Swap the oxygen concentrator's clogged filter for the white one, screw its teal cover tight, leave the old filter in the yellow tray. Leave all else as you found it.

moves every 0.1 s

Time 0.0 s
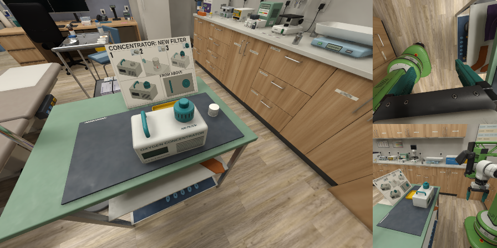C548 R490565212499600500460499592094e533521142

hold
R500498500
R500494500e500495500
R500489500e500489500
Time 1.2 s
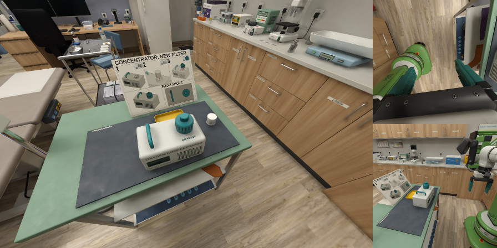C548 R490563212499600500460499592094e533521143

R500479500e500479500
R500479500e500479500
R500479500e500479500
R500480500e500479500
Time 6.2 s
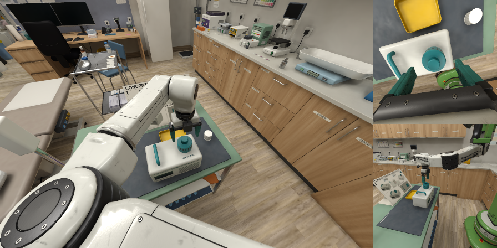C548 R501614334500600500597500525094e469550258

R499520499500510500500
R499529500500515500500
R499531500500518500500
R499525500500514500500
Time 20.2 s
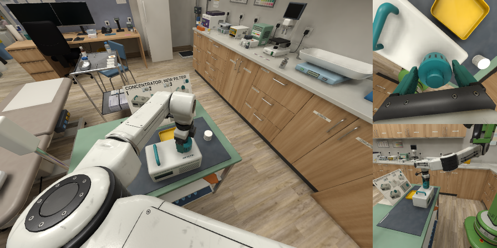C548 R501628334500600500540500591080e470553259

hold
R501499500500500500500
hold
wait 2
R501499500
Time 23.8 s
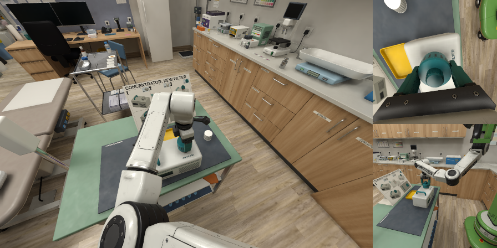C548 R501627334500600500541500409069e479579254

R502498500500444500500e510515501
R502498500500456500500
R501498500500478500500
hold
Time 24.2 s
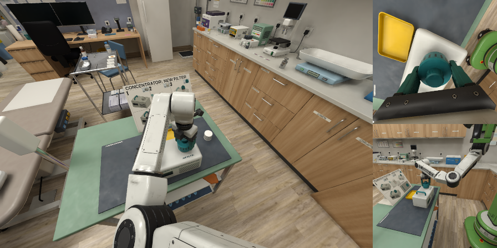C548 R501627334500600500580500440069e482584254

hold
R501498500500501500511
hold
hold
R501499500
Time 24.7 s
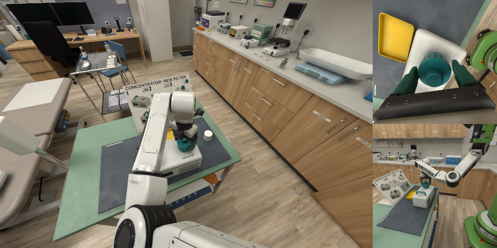C548 R501627334500600500580500439080e482584255

R500500500499504500500
R500500500499524500500
R500500500500546500500e490485499
R500500499500557499500
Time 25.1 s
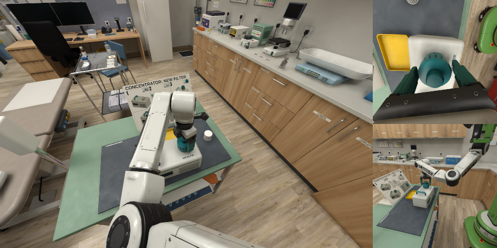C548 R501627334500600500546500411080e480581255

R500500499500559499500e488480500
R500500500500559500500
R500499500500559500500
R500499500500560499500e492482501
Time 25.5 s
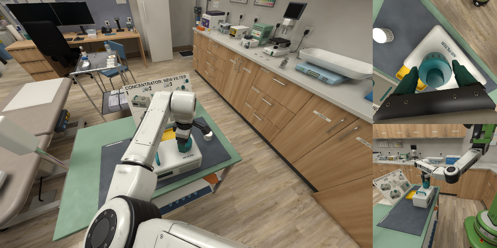C548 R501627334500600500462500408080e476573255

R500499500500560499500
R500500500500559500500
R501500500500559500500e494484502
R500500500500560500500
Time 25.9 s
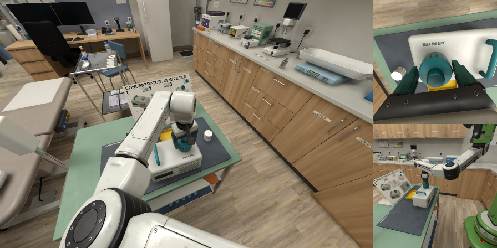C548 R501627334500600500409500460080e473566256

R500499500500560500500
R500499500500559500500e496486502
R500499499500559500500
R500500500500559500500
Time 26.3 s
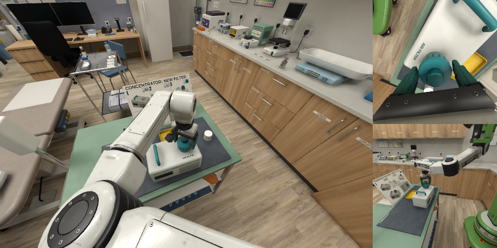C548 R501627334500600500415500553080e471561257

R500500500500560500500e497487503
R500500500500560500500
R500499500500559500500
R500500500500559500500e498489503
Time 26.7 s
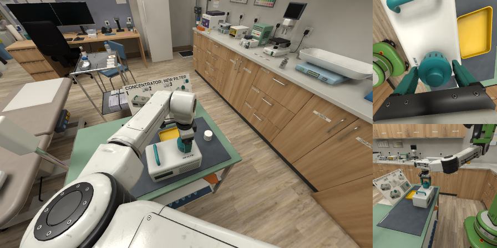C548 R501627334500600500486500599080e471556258

R500500500500559500500
R500499500500560500500
R500499500500556500500e499490503
R501500499500535500500
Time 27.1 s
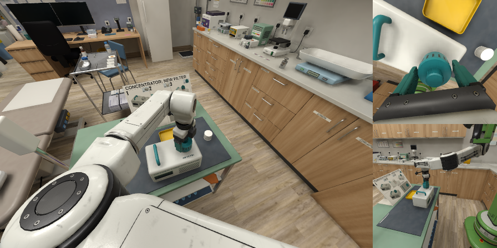C548 R501627334500600500557500582080e470552259

R500500500500513500500
R500500500
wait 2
R500499500500500500460
R500499500500500500460
R500500500500500500460
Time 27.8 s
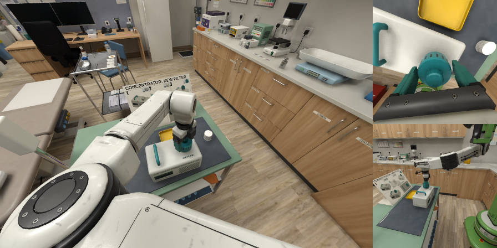C548 R501627334500600500566500575080e470551259

hold
R500500500500500500460
R501499500500500500460
R501499500500500500490
R501499500500500500490
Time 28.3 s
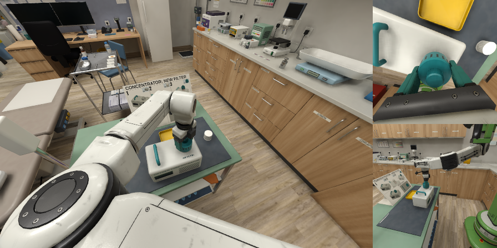C548 R501627334500600500566500575069e470551259

R501499500500487500490
R501499500500464500500
R501499500500447500500e501507498
R501499500500441500500
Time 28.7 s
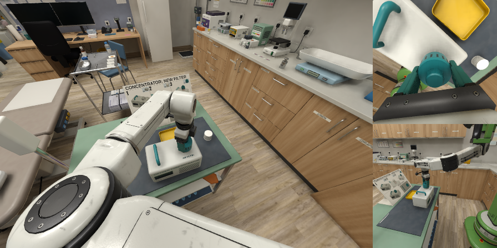C548 R501627334500600500528500596069e470553259

R501499500500440500500
R501499500500440500500e501509497
R501499500500440500500
R501499500500441500500
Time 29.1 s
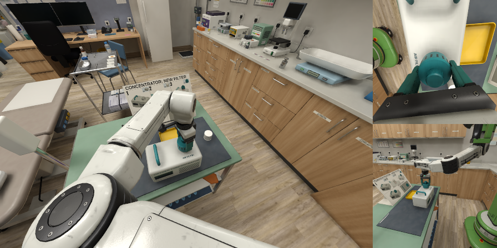C548 R501627334500600500444500583069e471557258

R501499500500441500500e502511496
R501499500500440500500
R501499500500440500500
R501499500500440500500e504513498
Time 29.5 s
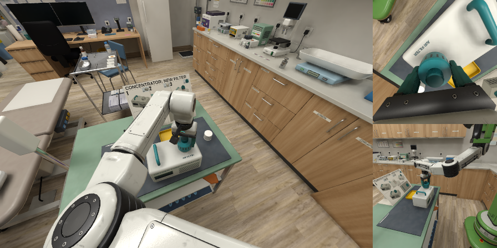C548 R501627334500600500401500512069e472563256

R501498500500440501500
R501498500500440501500e504512498
R501498500500440501500
R501498500500441500500e506514500
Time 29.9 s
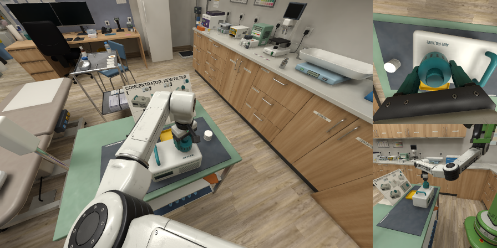C548 R501627334500600500427500432069e474569255

R501498500500441500500
R501497500500440500500e507515500
R501497500500440500500
R501496500500440500500e508515501
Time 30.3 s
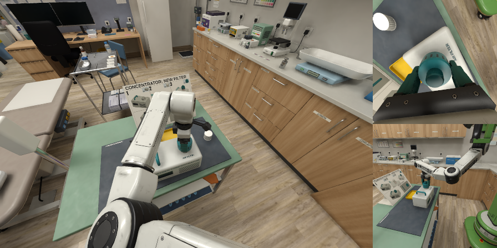C548 R501627334500600500505500400069e477576255

R501495500499440500500e509515501
R501495500500440500500e510515502
R501494500500454500500
R501495500500477500500
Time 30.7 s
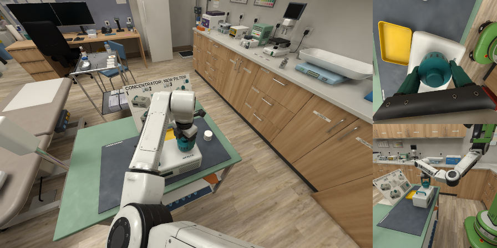C548 R501626334500600500575500434069e481582255

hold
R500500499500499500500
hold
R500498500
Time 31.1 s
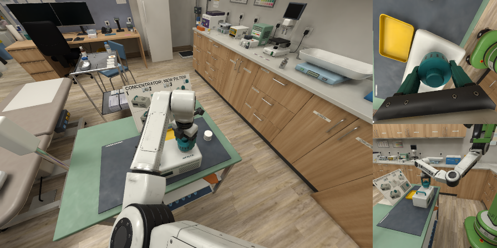C548 R501626334500600500579500439069e481583255

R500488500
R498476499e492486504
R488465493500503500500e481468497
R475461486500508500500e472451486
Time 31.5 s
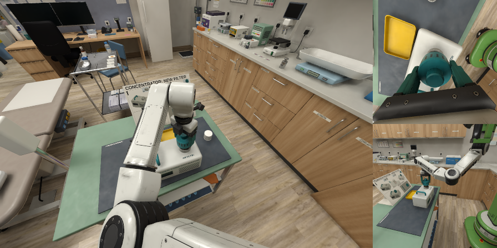C548 R500619333500600500579500438070e477576255

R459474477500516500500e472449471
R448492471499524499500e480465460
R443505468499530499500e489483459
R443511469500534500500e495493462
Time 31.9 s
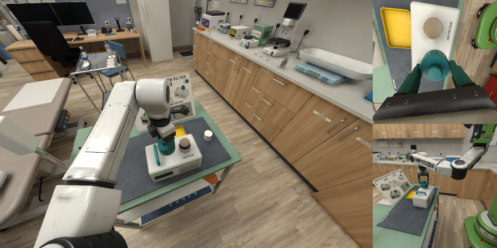C548 R479611322500600500554500416069e468561241

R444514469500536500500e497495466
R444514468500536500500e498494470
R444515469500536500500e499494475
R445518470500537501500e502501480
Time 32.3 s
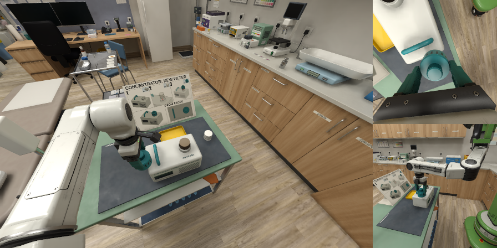C548 R455617309501600500505500400069e467559228

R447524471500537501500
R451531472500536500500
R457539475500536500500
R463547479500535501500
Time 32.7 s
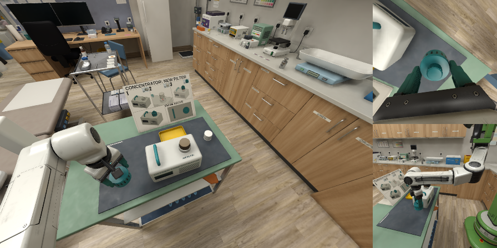C548 R434630298501600500454500411069e469562224

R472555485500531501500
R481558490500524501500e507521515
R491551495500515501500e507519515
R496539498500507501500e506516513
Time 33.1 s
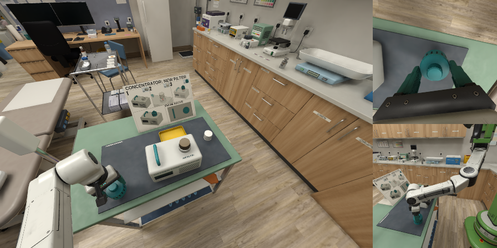C548 R424653293500600500426500433069e471571230

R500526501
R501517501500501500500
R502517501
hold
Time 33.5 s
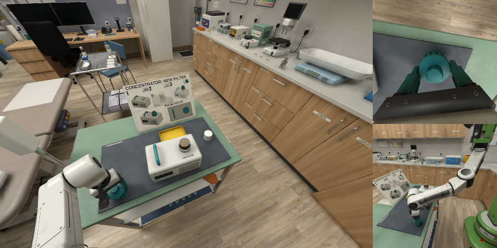C548 R423659293500600500424500435070e472573232

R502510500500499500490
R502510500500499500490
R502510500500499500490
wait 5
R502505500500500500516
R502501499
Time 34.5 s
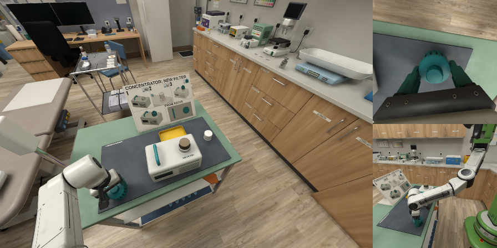C548 R424658293500600500424500435069e473573232

hold
R501500499
hold
hold
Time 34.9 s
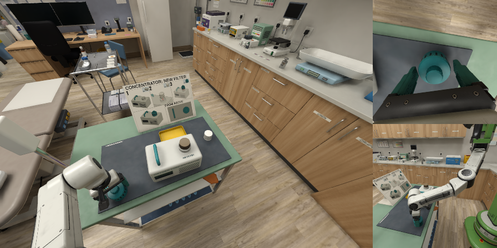C548 R424659293500600500424500435085e473573231

hold
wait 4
R500501501
hold
hold
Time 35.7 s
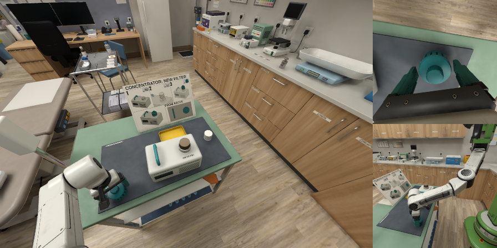C548 R424659293500600500424500435085e473573232

hold
R500488500
R501474500
R502457501501505501500
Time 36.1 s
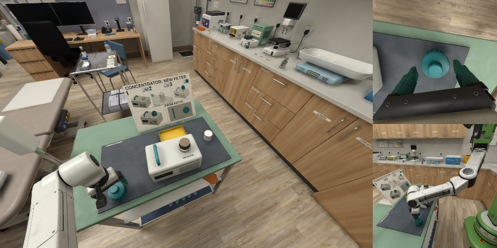C548 R424654293500600500424500435085e472571230

R505446503502513502500e491474478
R512444508504527504500e493473474
R520450513505540505500e496477476
R527461517505548507500e498483480
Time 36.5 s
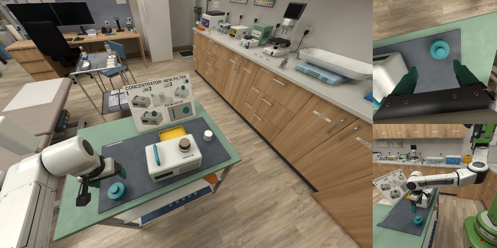C548 R430630297495600508403497475085e469562220

R530470519504550508500e498486486
R533477520503550509500e499489489
R535481521502550510500e499491493
R537487522501550512500e498490497
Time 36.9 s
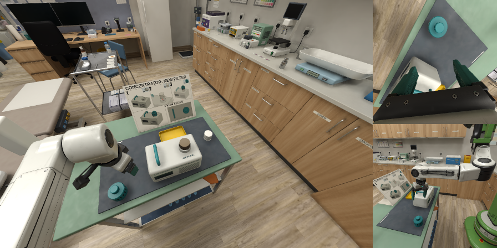C548 R445621305490598518413482546085e468556215

R537490523501549513500e497489501
R538492523500549514500
R539494522498549514500
R539494522495549513500
